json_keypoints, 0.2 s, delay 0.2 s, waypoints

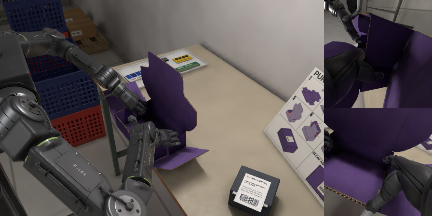R 443 -116 62, -8 46 -88, 100 7 -6, 81, tips 14 -31 89, 18 110 90, 7 112 90, -12 110 88, -26 105 71. L 482 105 38, 59 -2 -80, -1 100 -3, 0, tips 13 -34 104, 15 -44 106, 2 -43 105, -11 -41 102, -24 -42 91. Base. Camera 126 -819 802, 35 72 -60, 89 -46 -3
{"right": {"points": [452.7, -170.8, 168.1, 392.5, -119.1, 65.0, 492.7, -112.3, 59.0], "thumb": [13.6, -31.4, 88.7], "index": [17.7, 110.0, 89.9], "middle": [6.8, 111.8, 90.0], "ring": [-12.2, 109.9, 88.1], "little": [-25.8, 104.6, 70.6]}, "left": {"points": [410.3, 107.0, 134.1, 481.4, 114.6, 37.2, 481.6, 94.6, 37.9], "thumb": [12.8, -34.2, 104.2], "index": [15.4, -44.1, 105.9], "middle": [2.2, -42.9, 104.5], "ring": [-10.7, -41.4, 102.1], "little": [-23.6, -41.6, 91.4]}, "base": [0.0, 0.0, 0.000]}

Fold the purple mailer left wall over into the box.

{"right": {"points": [456.2, -170.7, 155.1, 397.2, -118.2, 51.7, 497.4, -111.4, 46.9], "thumb": [2.5, -28.6, 89.0], "index": [17.6, 110.0, 89.9], "middle": [-4.8, 106.5, 92.5], "ring": [-3.7, 111.6, 87.1], "little": [-25.2, 104.6, 70.2]}, "left": {"points": [413.2, 107.1, 129.7, 483.4, 115.0, 32.2, 483.7, 94.8, 32.9], "thumb": [19.4, -60.2, 91.2], "index": [16.4, -29.2, 99.9], "middle": [3.7, -35.3, 100.7], "ring": [-9.5, -36.8, 100.1], "little": [-21.8, -41.0, 90.3]}, "base": [-0.1, 0.0, -0.001]}
